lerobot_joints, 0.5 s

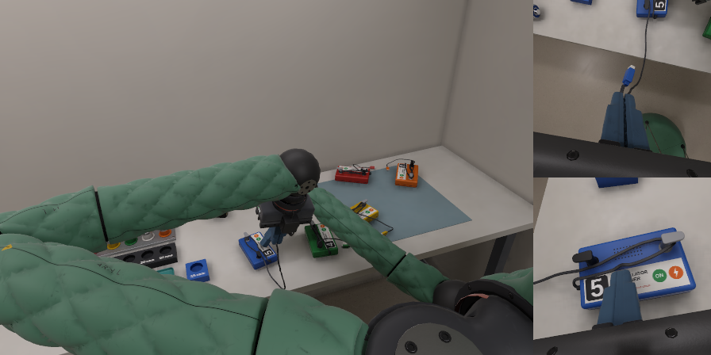R joints 34 -9 -27 76 50 -91 118, 793 243 43, -13 69 -71, 98 18 0, 0. L joints 103 62 -105 142 75 -91 -101, 547 262 278, 26 18 -95, 1 -98 -18, 1. Torso joints 733. Camera -66 406 845, 82 -18 -54, -26 -96 -8
{"right_j1.pos": 34.0, "right_j2.pos": -8.8, "right_j3.pos": -27.3, "right_j4.pos": 76.5, "right_j5.pos": 50.0, "right_j6.pos": -90.8, "right_j7.pos": 117.8, "right_grip.pos": 0, "left_j1.pos": 103.3, "left_j2.pos": 61.6, "left_j3.pos": -104.6, "left_j4.pos": 141.5, "left_j5.pos": 74.6, "left_j6.pos": -90.8, "left_j7.pos": -101.0, "left_grip.pos": 0, "t1.pos": 732.9}

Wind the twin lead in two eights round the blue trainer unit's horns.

{"right_j1.pos": 34.0, "right_j2.pos": -8.8, "right_j3.pos": -27.5, "right_j4.pos": 75.9, "right_j5.pos": 49.8, "right_j6.pos": -90.8, "right_j7.pos": 117.7, "right_grip.pos": 0, "left_j1.pos": 105.5, "left_j2.pos": 76.0, "left_j3.pos": -107.4, "left_j4.pos": 138.3, "left_j5.pos": 72.1, "left_j6.pos": -90.3, "left_j7.pos": -118.0, "left_grip.pos": 0, "t1.pos": 730.8}
